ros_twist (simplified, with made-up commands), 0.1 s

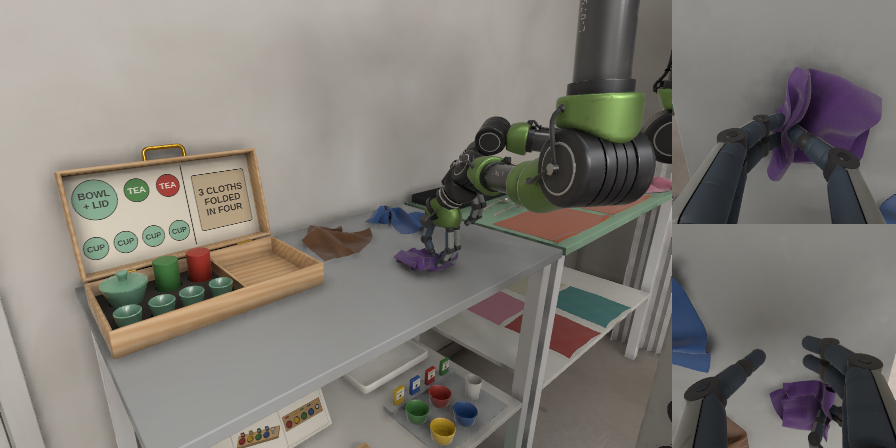R 469 -89 932, 0 0 -100, -100 2 0, 40, tips 0 -29 146, 12 28 147, -12 28 147. L 398 84 880, 4 0 -100, 100 5 3, 0, tips 0 11 147, 12 -6 148, -12 -5 147. Base. Camera -204 841 1290, 76 -57 -32, -60 -80 -1

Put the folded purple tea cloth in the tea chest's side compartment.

right_twist: {linear: {x: 0.000, y: 0.000, z: 0.000}, angular: {x: 0.00, y: 0.00, z: 0.00}}
right_gripper: {position: 0.040}
right_thumb: {thumb_x: 0.000, thumb_y: 0.000, thumb_z: 0.000}
right_index: {index_x: 0.000, index_y: 0.000, index_z: 0.000}
right_middle: {middle_x: 0.000, middle_y: 0.000, middle_z: 0.000}
left_twist: {linear: {x: 0.041, y: 0.002, z: 0.090}, angular: {x: 0.01, y: 0.08, z: -0.04}}
left_gripper: {position: 0.000}
left_thumb: {thumb_x: 0.000, thumb_y: 0.000, thumb_z: 0.000}
left_index: {index_x: 0.000, index_y: 0.000, index_z: 0.000}
left_middle: {middle_x: 0.000, middle_y: 0.000, middle_z: 0.000}
cmd_vel: {linear: {x: 0.000, y: 0.000}, angular: {z: 0.00}}
